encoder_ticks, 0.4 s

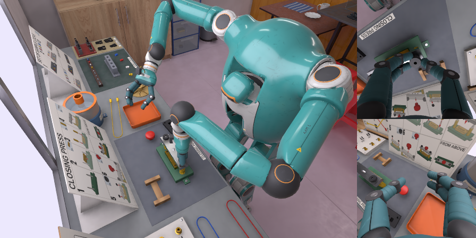R joints 52 91 -60 131 40 -25 141, 469 -223 163, 66 47 -59, 56 -83 -2, 45, tips 0 -31 145, 12 30 146, -12 30 147. L joints 74 40 -58 103 -103 98 134, 425 74 106, -1 -2 -100, 51 86 -2, 16, tips 0 17 145, 12 -15 146, -12 -17 146. Torso joints 480. Base. Camera 672 495 809, -34 -61 -71, -87 49 -1
2635,3082,1371,3536,2508,1758,3649,45,0,-31,145,12,30,146,-12,30,147,2886,2498,1393,3224,874,3166,3569,16,0,17,145,12,-15,146,-12,-17,146,480,0,0,2048

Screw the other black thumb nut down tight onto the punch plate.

2635,3082,1370,3536,2508,1759,3649,45,0,-31,146,12,30,147,-12,31,146,2880,2496,1388,3222,866,3160,3567,1,0,4,140,12,-7,143,-12,-7,143,480,0,0,2048
